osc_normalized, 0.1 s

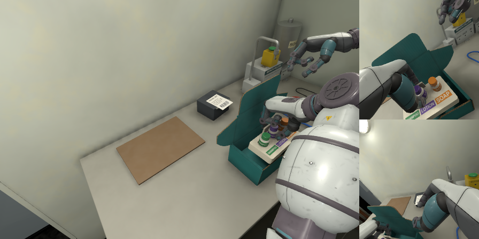R 940 -199 1128, -17 78 -60, 98 20 -1, 19, tips 21 29 153, 23 82 155, 8 54 93. L 827 -17 1010, 10 4 -99, -97 -21 -10, 20, tips 22 -31 153, 23 -85 154, 8 -56 79. Base. Camera 523 393 1471, 71 -23 -67, -38 -92 -8

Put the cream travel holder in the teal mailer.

[0.000, -0.013, -0.012, 0.006, 0.001, -0.003, 0.97, 0.006, 0.055, -0.011, 0.011, -0.051, -0.017, -0.003, 0.000, -0.017, 0.000, -0.002, -0.007, 0.000, 0.000, 0.000, 0.93, 0.000, 0.000, 0.000, 0.000, 0.000, 0.000, 0.000, 0.000, 0.000, 0.000, 0.000, 0.000]
